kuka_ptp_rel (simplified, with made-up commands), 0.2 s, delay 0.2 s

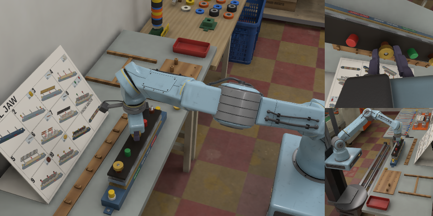R joints -49 59 -67 84 30 88 103, 624 152 113, 0 1 -100, -46 89 0, 29. Torso joints 506. Base. Camera 238 988 1003, 25 -71 -66, -94 -33 0

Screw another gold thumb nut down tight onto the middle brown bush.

PTP_REL {A1 -1.77, A2 4.34, A3 -6.52, A4 1.44, A5 2.87, A6 6.36, A7 18.69}
GRIP(17.3)
